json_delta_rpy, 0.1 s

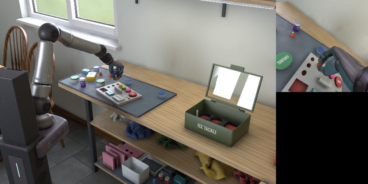R 588 -168 89, 0 0 -100, 89 -46 0, 10, tips 15 33 124, 24 58 126, 7 58 125, -10 42 56, -22 42 51. Base. Camera -1032 -972 879, 83 34 -44, 37 -93 -2

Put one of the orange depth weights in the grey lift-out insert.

{"arm": {"position": {"x": 0.1, "y": 3.7, "z": -7.4}, "rotation": {"roll": -0.1, "pitch": 0.0, "yaw": 0.3}, "grip": 0.00}}
